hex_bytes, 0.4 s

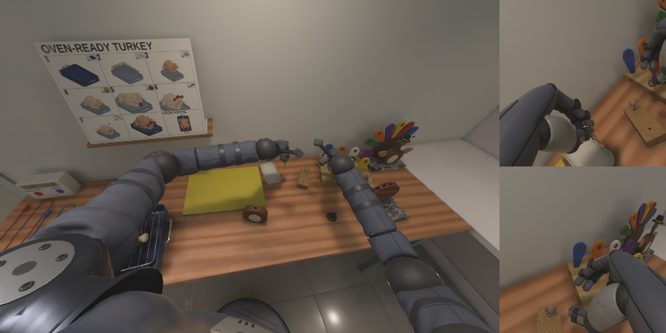R 321 522 541, -19 87 46, 73 -18 65, 28, tips 15 25 124, 24 68 125, 7 68 125, -10 41 66, -21 39 59. L 153 501 533, 29 95 15, -34 25 -91, 0, tips 15 -43 124, 24 -53 125, 7 -53 125, -10 -43 56, -22 -42 50. Base. Camera 1533, 0 72 70, 100 0 0

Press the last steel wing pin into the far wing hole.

7FD7ABABF800800800B608008008008008008008008008008008008008008008004D08FB471828A01928FFF800800800800800800800800800800800800800800800800800800
